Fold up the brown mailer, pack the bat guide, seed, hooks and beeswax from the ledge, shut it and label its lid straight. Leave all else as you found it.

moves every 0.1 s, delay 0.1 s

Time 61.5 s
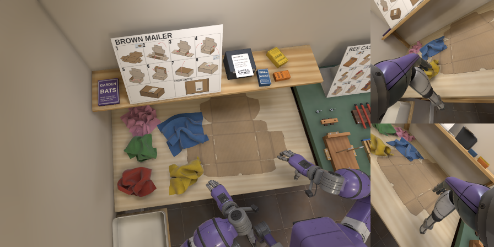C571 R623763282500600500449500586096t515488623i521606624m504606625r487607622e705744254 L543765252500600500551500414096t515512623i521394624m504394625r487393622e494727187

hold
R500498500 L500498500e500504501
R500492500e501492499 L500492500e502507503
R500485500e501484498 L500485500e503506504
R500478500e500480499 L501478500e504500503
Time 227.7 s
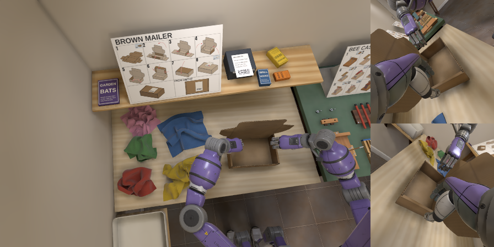C571 R622773310501599514400501504044t515517624i521576625m504577625r487576622e688751252 L560773306498599513401500483044t515483624i520423625m504424625r487423622e512724230

hold
R507504495497497500500
R514509491494494500500
R515514493493493501500
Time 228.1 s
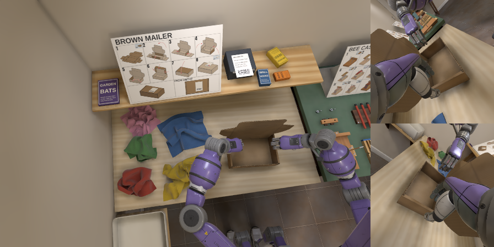C571 R623774308501599511400501501044t515517624i521576625m504576625r487576622e688751252 L560773306498599513401500483044t515483624i520423625m504424625r487423622e512724230

R511517497493493501500
R506515499
R502511500
R501509500
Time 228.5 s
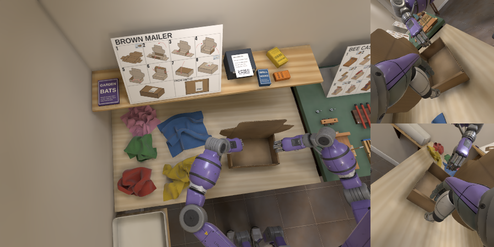C571 R627780307499600504400499494044t515517624i521576625m504576625r487576622e689752251 L560773306498599513401500483044t515483624i520423625m504424625r487423622e512724230

R500508500
R500509500
R501511500m500501502
R501512500499500498500i500501501
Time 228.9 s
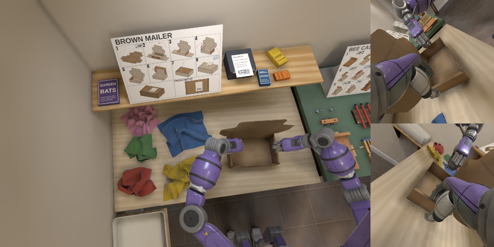C571 R627781307498600504400498494043t515517624i521575625m504575624r487576622e689752250 L560773305498599513401500483044t515483624i520423625m504424625r487423622e512724230

R502513500i500502501m500503503
Ri500503501
Rm500504503
Ri500504501m500505504
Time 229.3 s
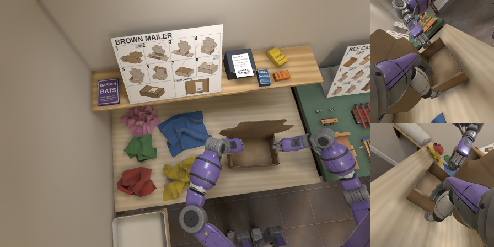C571 R627781307497600505400497493042t515517624i521574625m504574623r487576622e689753250 L560773305498599513401500483044t515483624i520423625m504424625r487423622e512724230

hold
Ri500504501m500505504
R502508500i500504501m500505504
R502502500m500506504
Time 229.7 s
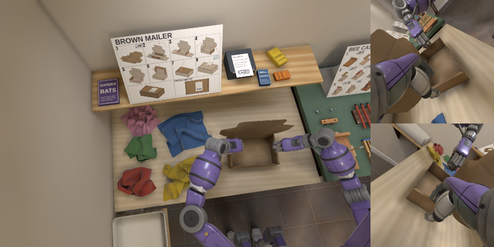C571 R627781307497600505400497493043t515517624i521577626m504574624r487576622e689753250 L560773305498599513401500483044t515483624i520423625m504424625r487423622e512724230

R502499500i500499500m500507504
R502497500
R503497500i500498499
R504499500
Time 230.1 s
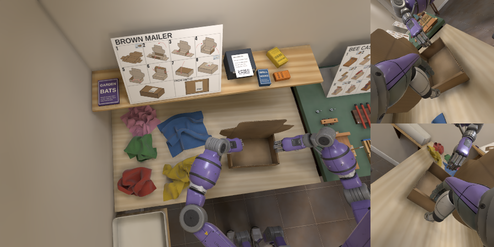C571 R628780307499600504400499493046t515517624i521578626m504578627r487576622e689752251 L560773306498599513401500483044t515483624i520423625m504424625r487423622e512724230

R504502500m500497498
R502505500m500496497
R500507500m500495497
R500508500m500497498
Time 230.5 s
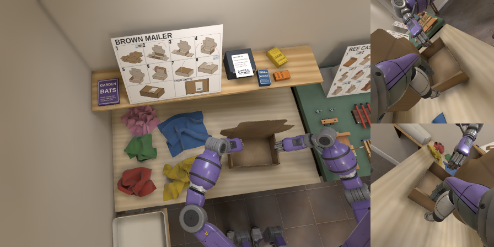C571 R629781307500600504400500494045t515517624i521577625m504579626r487576622e690752250 L560773306498599513401500483044t515483624i520423625m504424625r487423622e512724230

R500511500m500499500
R500513500i500501501
R501514500
R501515500
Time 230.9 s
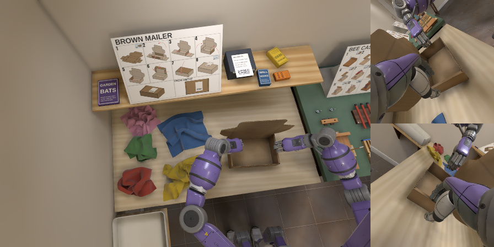C571 R628781307498600504400498493043t515517624i521575624m504576625r487576622e690752250 L560773305498599513401500483044t515483624i520423625m504424625r487423622e512724230

Ri500503502
R502515500
Ri500504502m500502501
Ri500505502
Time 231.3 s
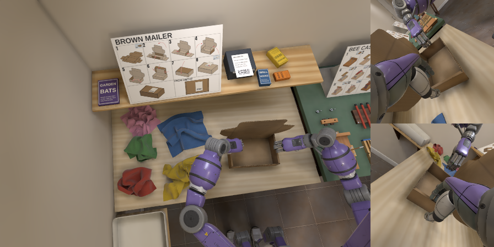C571 R628781307497600504400497493042t515517624i521574625m504576625r487576622e690752250 L560773305498599513401500483044t515483624i520423625m504424625r487423622e512724230

hold
Ri500506502 L505501502498495499500e500496501
L511501502494488497500
Ri500506502m499501500 L515500502491485495500
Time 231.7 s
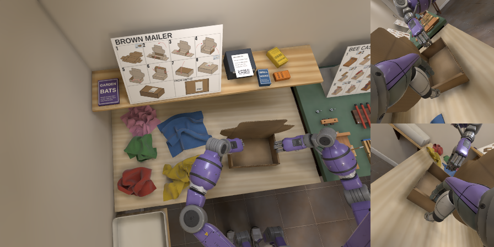C571 R628781307496600504400497493043t515517624i521574625m504576626r487576622e690752250 L561773305498599511402501478044t515483624i520423625m504424625r487423622e512723230

Ri500507501 L516501502490484495500
L515501502490484495500
Ri500508501m500499500 L516501501490484495500
Rm501499500 L516501501491484495500
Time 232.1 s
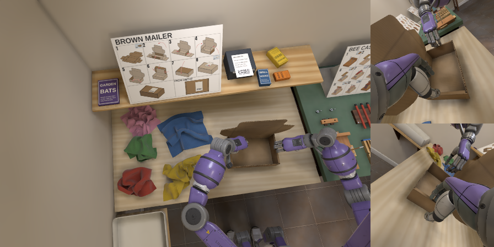C571 R628781307496600504400497493043t515517624i521575625m503577626r487576622e690752250 L567773305504600498409503458044t515483624i520423625m504424625r487423622e513723231

L516501502491483495500
Ri500508501 L516501502491483495500
Ri500509501 L517502501491484494500e502499503
Rm500500499 L518504501492484492500e500500501
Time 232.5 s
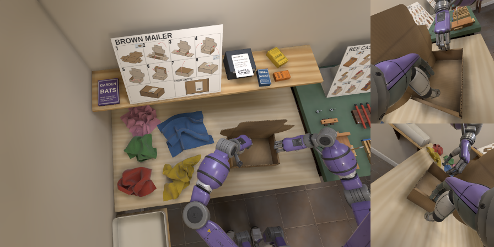C571 R628781307496600504400497493043t515517624i521575625m504576626r487576622e690752250 L575773304513598487423502437044t515483624i520423625m504424625r487423622e514724232

L519505501494484491500e499504498
L518506500495484490500
Ri499509501 L518506500495484490500
Ri499509502m500500501 L519507500495483490500
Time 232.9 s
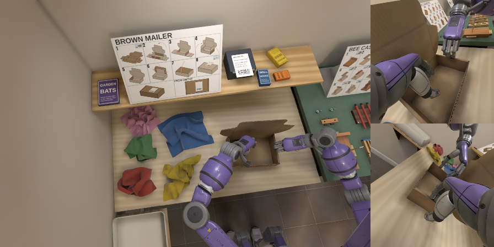C571 R628781307496600504400497493043t515517624i521575625m504576625r487576622e690752250 L584775304531593482442504418044t515483624i520423625m504424625r487423622e514725232

L520507500495484490500
Ri500510502 L520507500495484490500
L520507500495484490500
L519508501495484490500
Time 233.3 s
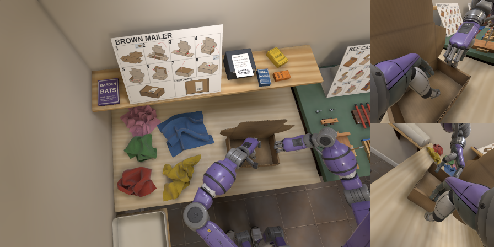C571 R628781307496600504400497493043t515517624i521575626m504576626r487576622e690752250 L594777303548587485464504407044t515483624i520423625m504424625r487423622e514728231

Ri500511501 L520509500495483489500
L522514501496486491500
L525522502497490493500
L527532504498494496500e521523506
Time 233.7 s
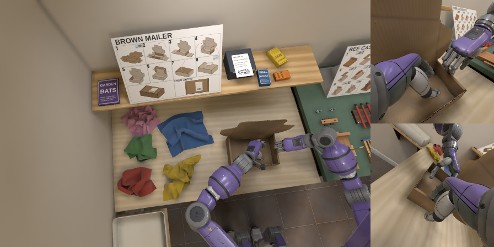C571 R629781307496600504400497493043t515517624i521575626m504576626r487576622e690752250 L603781303562578492485502401044t515483624i520423625m504424625r487423622e516734230

Ri500511501 L530540505e528525508
L524531504e523519506
L514515502500499500500
L507504502
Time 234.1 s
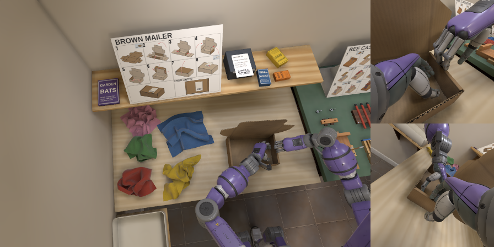C571 R629781307496600504400497493044t515517624i521576626m504576626r487576622e690752250 L615794305564576493489501401044t515483624i520423625m504424625r487423622e526743233

Ri500511501 L505501503
L504501502
Li501499500
hold
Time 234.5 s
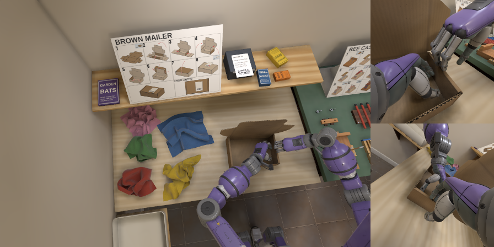C571 R629781307497600504400497493044t515517624i521576626m504576626r487576622e690752250 L616794305564577494490501401043t515483624i520425625m504424625r487423622e528745233

Ri499512500
Li502498501
hold
Li502498501
Ri500512501 L500500500i502498501
L496499500i502497501
R500511500 L488488499500501504500
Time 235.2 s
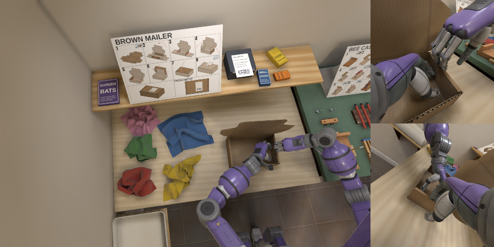C571 R629781307497600504400497493044t515517624i521576625m504576625r487576622e690752250 L615794305564577494490501400044t515483624i521424626m504424625r487423622e528745233

R500506500i500512502 L478473498501501509500i501499500
R500499500 L473464496501500512500i499501499
R500492500 L473463494501500512500e479470499
R504483498502503498500i500501500 L473462493501500513500
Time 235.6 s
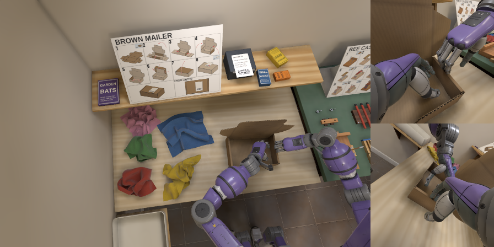C571 R629781307498600503400498493046t515517624i521580626m504577626r487576622e690752250 L609787304557582495489501401045t515483624i522422626m504424625r487423622e521738232

R511475495504507499500i500491499 L473462492501500513500
R514470492503511500500i500490499 L477460489501500512500
R514463492502514501500i500492499 L481457487501499510500
R514461492501517501500 L484456485501498509500e488471497
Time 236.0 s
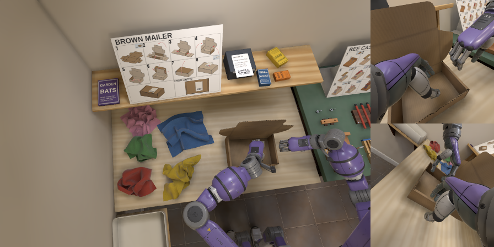C571 R633771305500600507400500503046t515517624i521580626m504576626r487576622e695750249 L596769300540592497490501401044t515483624i521423625m504424625r487423622e514726231

R516463491500519501500 L485456485501498509500e491470498
R517463490500519501500 L485456484501498510500e491471497
R517462491501520501500 L485455484501498510500e494472498
R516464491500520500500 L484457485501498509500e495473497
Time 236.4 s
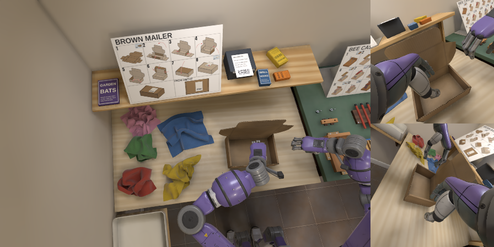C571 R639754302501600509404498529044t515517624i521576625m504576626r487576622e703747247 L589750294528596501493503400044t515483624i521423625m504424625r487423622e509714229

R516464491500519500500 L483456486501498509500
R517463491500519501500 L478458486501498510500
R518465492501520501500e514479501 L473463488501498511500
R521469494501520500500e520474498 L466469492501498511500
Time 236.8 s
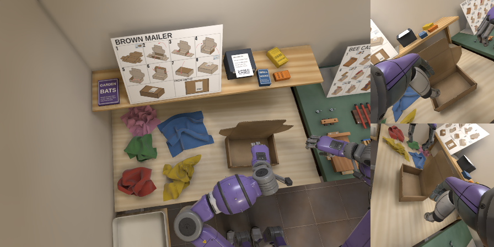C571 R646740298502600509415497552044t515517624i521576625m504576626r487576622e708741247 L582734289516599504496504400044t515483624i521423625m504424625r487423622e507703227

R524471496501520500500e523472495 L461473495501498511500
R528477497500519501500e525473490 L458478496501498511500
R531480499500519501500e522478488 L458479497502497510500
R533483501501519501500e517483488 L471485498502498507500
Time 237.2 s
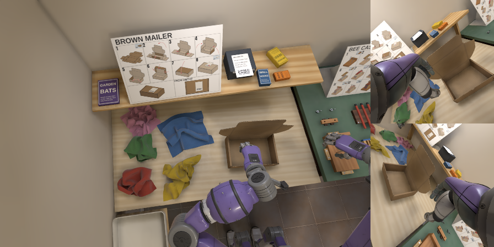C571 R655727296504599510434495575044t515517624i521576625m504576626r487576622e717729245 L567721285500600506498506400044t515483624i521423625m504424625r487423622e503697220

R535483502501519501500e520479484 L487493499
R537484502501520501500e520478483
R536485502501520500500e515483486
R525489502501514500500
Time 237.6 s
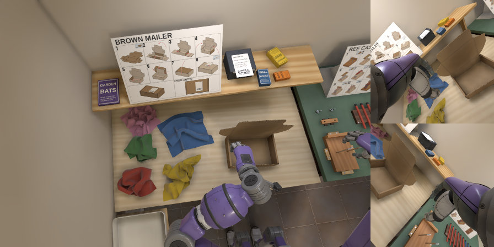C571 R672719296505599509461493592044t515517624i521576625m504576626r487576622e726721239 L556716284492599508500508400044t515483624i521423625m504424625r487423622e500695216

R510495501
R502500500500501500500
hold
R500500500 L500500500
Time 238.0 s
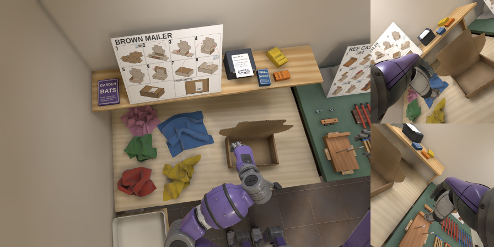C571 R678716297506599509473493596044t515517624i521576625m504576626r487576622e728719236 L556716284492599508500508400044t515483624i521423625m504424625r487423622e501695216

hold
hold
Le503510507
Le505520512
Le508528516
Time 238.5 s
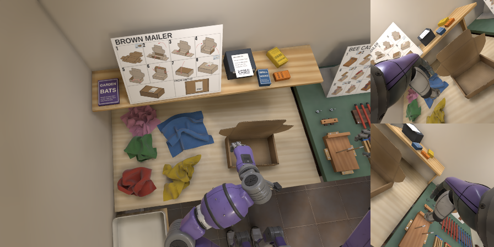C571 R678716297506599509473493596044t515517624i521576625m504576626r487576622e728719236 L556716284492599508500508400044t515483624i521423625m504424625r487423622e501696216

L500500501500500501500e511539522
Le515551528
Le515545522
L499500500e514530516
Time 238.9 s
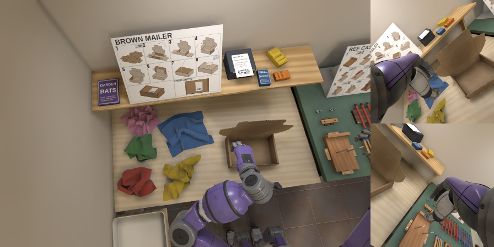C571 R678716297506599509473493596044t515517624i521576625m504576626r487576622e728719237 L556716285492599508499508400044t515483624i521423625m504424625r487423622e504707223

Le518527517
Le518527516
Le514517511
hold
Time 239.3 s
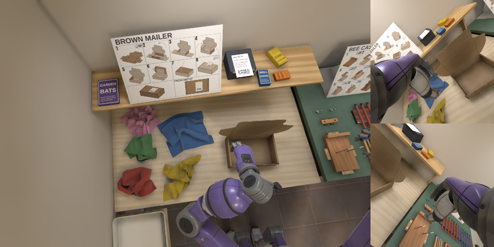C571 R678716297506599510473493596044t515517624i521576625m504576626r487576622e728719237 L556716285492599508499508400044t515483624i521423625m504424625r487423622e510719230

hold
hold
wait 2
B502502500
B505506500
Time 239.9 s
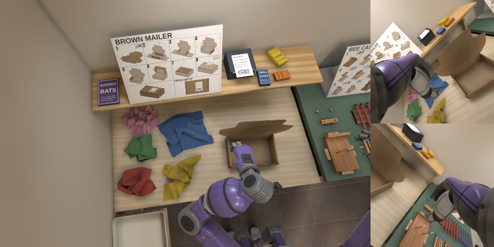C571 R678716297506599509473493596044t515517624i521576625m504576626r487576622e728719236 L556716285491599508500508400044t515483624i521423625m504424625r487423622e512721231

B508511500
B511516500
B515520500
B518524500
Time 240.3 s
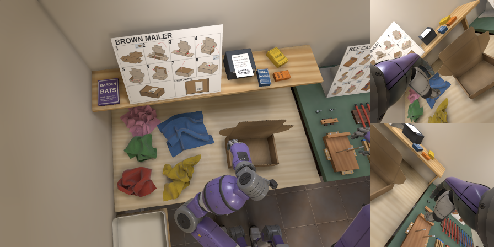C571 R674716299506599510473492596044t515517624i521576625m504576626r487576622e723719239 L552716287491599508500508400044t515483624i521423625m504424625r487423622e507721233

B520528499
B522531499
B524533500
B526535500
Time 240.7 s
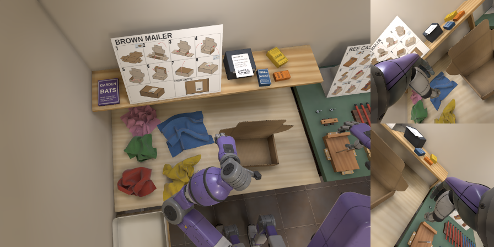C571 R661716306506599509473492596044t515517624i521576625m504576626r487576622e711719245 L539716294491599508499508400044t515483624i521423625m504424625r487423622e495721240

B527537500
B529538500
B528538500
B528538499
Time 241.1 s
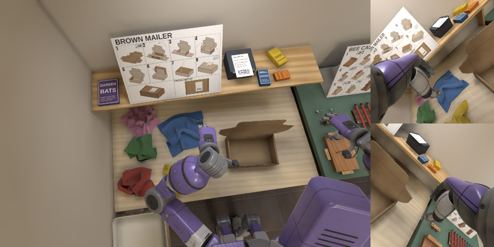C571 R644716315506599510473492596044t515517624i521576625m504576626r487576622e694719255 L522716303491599508499508400044t515483624i521423625m504424625r487423622e478721249

B527538499
B527536500
B525534500
B524532500
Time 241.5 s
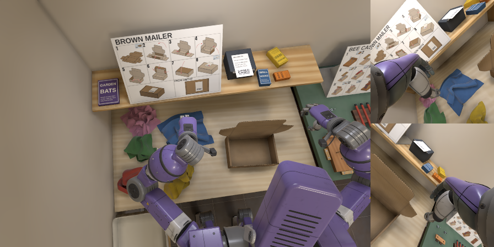C571 R627716325506599510473493596044t515517624i521576625m504576626r487576622e676719264 L505716313491599508499508400044t515483624i521423625m504424625r487423622e460721259

B522530500
B519526500
B516522500
B513518499
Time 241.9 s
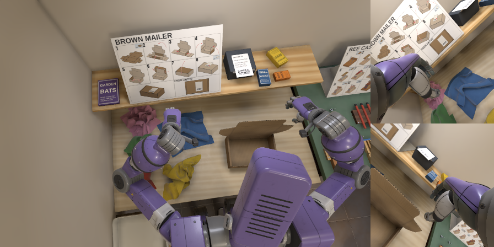C571 R613716333506599509473493596044t515517624i521576625m504576626r487576622e662719272 L491716321491599508499508400044t515483624i521423625m504424625r487423622e447721267

B510514499
B507509500
hold
hold
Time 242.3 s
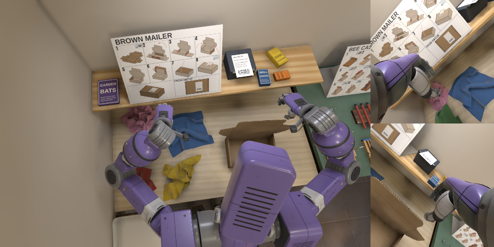C571 R607716336506599509474493596044t515517624i521576625m504576626r487576622e656719275 L485716324491599508499508400044t515483624i521423625m504424625r487423622e440721271

L502499499500500500500
hold
hold
hold
